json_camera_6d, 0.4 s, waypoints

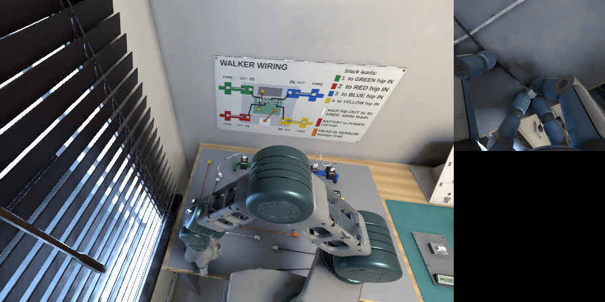R -76 364 726, 0 67 75, 12 74 -66, 71, tips 0 -70 157, 17 0 159, 0 20 157, -11 0 159. Base. Camera 804, 0 -66 -75
{"arm": {"position": [-0.076, 0.364, 0.726], "rotation": [0.993, -0.086, 0.079, 0.117, 0.741, -0.661], "gripper": 0.071, "thumb": [0.000, -0.070, 0.157], "index": [0.017, 0.000, 0.159], "middle": [0.000, 0.020, 0.157], "ring": [-0.011, 0.000, 0.159]}, "base": [0.000, 0.000, 0.000]}

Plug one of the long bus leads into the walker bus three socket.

{"arm": {"position": [-0.075, 0.367, 0.730], "rotation": [0.993, -0.087, 0.077, 0.117, 0.740, -0.662], "gripper": 0.067, "thumb": [0.000, -0.070, 0.157], "index": [0.012, 0.000, 0.158], "middle": [0.000, 0.015, 0.157], "ring": [-0.013, 0.000, 0.158]}, "base": [0.000, 0.000, 0.000]}
